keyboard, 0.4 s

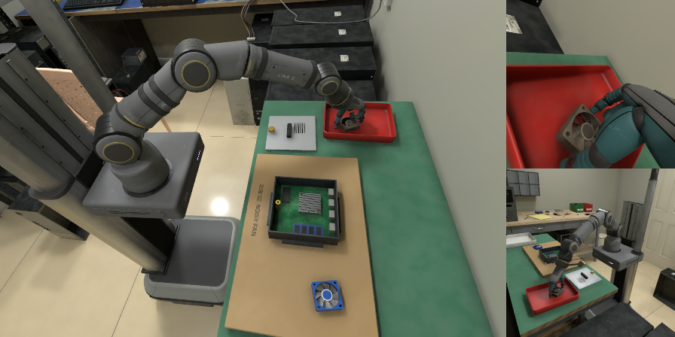R 238 560 587, 0 100 0, 97 0 24, 47, tips 12 -1 105, 12 80 105, 5 37 57. Base. Camera 574, -9 79 61, 99 11 0

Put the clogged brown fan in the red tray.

> r32 s1 x19 thumb 1 19 1 index 1 -19 1 middle 0 -1 1
